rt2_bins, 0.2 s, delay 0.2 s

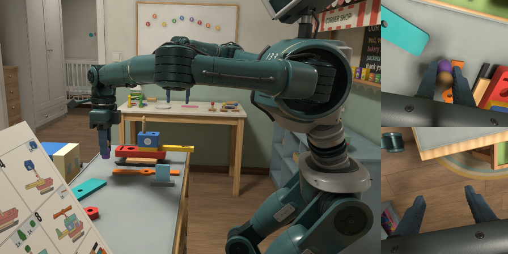R 430 -248 182, 2 0 -100, 99 10 2, 62. L 575 139 94, -1 0 -100, 8 -100 0, 23. Base. Camera 229 1005 391, 11 -96 -24, -99 -13 3

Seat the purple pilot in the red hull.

0 128 128 128 128 128 128 112 119 93 132 128 128 127 255 128 128 128
